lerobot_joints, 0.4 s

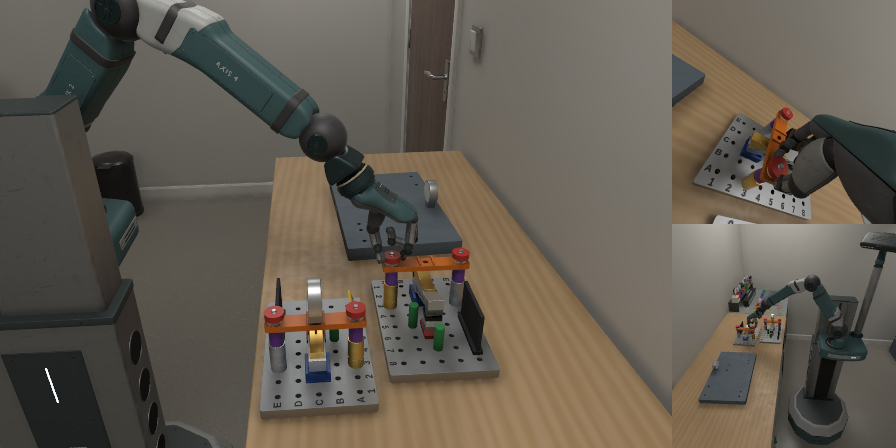R joints 107 31 96 15 0, -104 -603 126, 0 0 -100, -28 -96 0, 8, tips 4 30 124, 22 63 125, 7 44 69. Torso joints 620. Base. Camera -880 -467 596, 88 -5 -46, -6 -100 -2
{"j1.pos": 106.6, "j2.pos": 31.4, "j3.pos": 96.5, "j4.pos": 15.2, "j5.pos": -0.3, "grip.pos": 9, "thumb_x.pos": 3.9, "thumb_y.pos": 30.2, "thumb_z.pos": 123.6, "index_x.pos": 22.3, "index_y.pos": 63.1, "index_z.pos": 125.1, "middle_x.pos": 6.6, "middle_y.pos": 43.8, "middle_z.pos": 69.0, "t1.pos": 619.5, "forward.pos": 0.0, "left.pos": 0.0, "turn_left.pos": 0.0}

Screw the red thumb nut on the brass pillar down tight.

{"j1.pos": 106.8, "j2.pos": 31.3, "j3.pos": 96.5, "j4.pos": 15.3, "j5.pos": -0.3, "grip.pos": 7, "thumb_x.pos": 16.7, "thumb_y.pos": 26.3, "thumb_z.pos": 123.5, "index_x.pos": 14.9, "index_y.pos": 67.3, "index_z.pos": 125.0, "middle_x.pos": 6.6, "middle_y.pos": 43.8, "middle_z.pos": 70.1, "t1.pos": 619.6, "forward.pos": 0.1, "left.pos": 0.0, "turn_left.pos": 0.0}
